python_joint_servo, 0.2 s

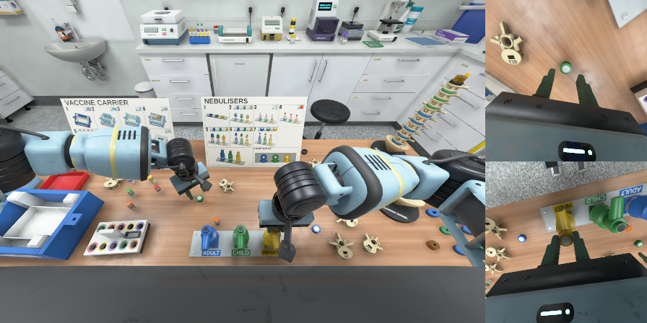R joints 95 32 -88 133 74 -94 99, 310 -91 142, 0 2 -100, -3 100 2, 25. L joints 109 35 -113 103 -99 66 -72, 464 169 57, 0 0 -100, -62 78 0, 41. Torso joints 444. Base. Head 0 50. Camera 169 0 592, 64 0 -77, 0 -100 0
right.servo_j([1.656, 0.556, -1.532, 2.324, 1.294, -1.634, 1.724])
right.gripper.move(0.025)
left.servo_j([1.907, 0.613, -1.977, 1.790, -1.720, 1.157, -1.254])
left.gripper.move(0.041)
torso.move(0.444)
base.move(0.000, 0.000, 0.000)
head.move(0.000, 0.879)

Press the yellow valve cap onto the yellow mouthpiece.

right.gripper.move(0.037)
left.servo_j([1.886, 0.604, -1.982, 1.770, -1.733, 1.143, -1.257])
